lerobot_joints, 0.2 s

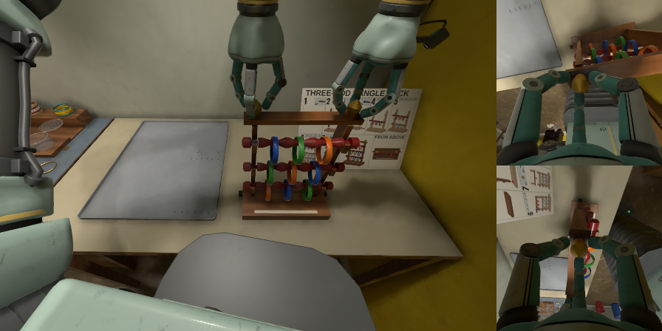R joints 133 27 -112 88 -89 112 31, 481 -147 357, 0 0 -100, -97 23 0, 33, tips 0 -25 147, 21 12 147, -21 12 146. L joints 131 19 -103 91 -88 112 -31, 447 61 357, 0 0 -100, 47 -88 0, 34, tips 0 25 147, 22 -12 147, -21 -12 147. Torso joints 300. Base. Head 10 48. Camera 104 13 553, 66 12 -75, 17 -98 0
{"right_j1.pos": 133.3, "right_j2.pos": 26.8, "right_j3.pos": -112.2, "right_j4.pos": 88.1, "right_j5.pos": -89.2, "right_j6.pos": 112.2, "right_j7.pos": 31.0, "right_grip.pos": 23, "right_thumb_x.pos": 0.0, "right_thumb_y.pos": -25.0, "right_thumb_z.pos": 147.0, "right_index_x.pos": 21.3, "right_index_y.pos": 12.3, "right_index_z.pos": 146.6, "right_middle_x.pos": -21.2, "right_middle_y.pos": 12.1, "right_middle_z.pos": 146.5, "left_j1.pos": 130.6, "left_j2.pos": 19.0, "left_j3.pos": -103.3, "left_j4.pos": 90.7, "left_j5.pos": -88.5, "left_j6.pos": 111.6, "left_j7.pos": -31.0, "left_grip.pos": 24, "left_thumb_x.pos": 0.0, "left_thumb_y.pos": 25.2, "left_thumb_z.pos": 146.9, "left_index_x.pos": 21.5, "left_index_y.pos": -12.4, "left_index_z.pos": 146.6, "left_middle_x.pos": -21.5, "left_middle_y.pos": -12.3, "left_middle_z.pos": 146.6, "t1.pos": 300.1, "forward.pos": 0.0, "left.pos": 0.0, "turn_left.pos": 0.0, "pan.pos": 10.0, "tilt.pos": 48.0}

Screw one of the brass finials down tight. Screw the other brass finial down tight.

{"right_j1.pos": 133.7, "right_j2.pos": 26.6, "right_j3.pos": -112.7, "right_j4.pos": 87.9, "right_j5.pos": -88.6, "right_j6.pos": 111.8, "right_j7.pos": -0.7, "right_grip.pos": 24, "right_thumb_x.pos": 0.0, "right_thumb_y.pos": -25.7, "right_thumb_z.pos": 146.9, "right_index_x.pos": 22.0, "right_index_y.pos": 12.8, "right_index_z.pos": 146.6, "right_middle_x.pos": -21.5, "right_middle_y.pos": 12.4, "right_middle_z.pos": 146.5, "left_j1.pos": 130.9, "left_j2.pos": 19.0, "left_j3.pos": -103.4, "left_j4.pos": 91.1, "left_j5.pos": -88.4, "left_j6.pos": 111.3, "left_j7.pos": 0.4, "left_grip.pos": 24, "left_thumb_x.pos": 0.0, "left_thumb_y.pos": 25.1, "left_thumb_z.pos": 147.0, "left_index_x.pos": 21.6, "left_index_y.pos": -12.6, "left_index_z.pos": 146.5, "left_middle_x.pos": -21.6, "left_middle_y.pos": -12.3, "left_middle_z.pos": 146.5, "t1.pos": 299.7, "forward.pos": 0.1, "left.pos": -0.1, "turn_left.pos": 0.0, "pan.pos": 10.1, "tilt.pos": 48.0}
